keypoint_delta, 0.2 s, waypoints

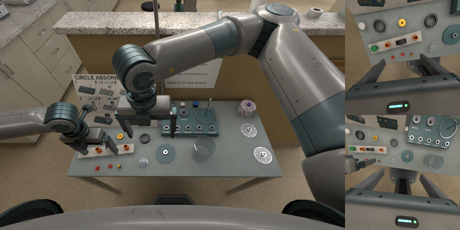R -69 436 228, 0 100 0, 100 0 0, 128. L -309 603 230, 0 100 0, 100 0 0, 125. Base. Head 0 55. Camera 750, 0 82 57, 100 0 0

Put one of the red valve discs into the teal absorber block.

R537512503537499492459501508 L499502517468500499530498499 B500500500
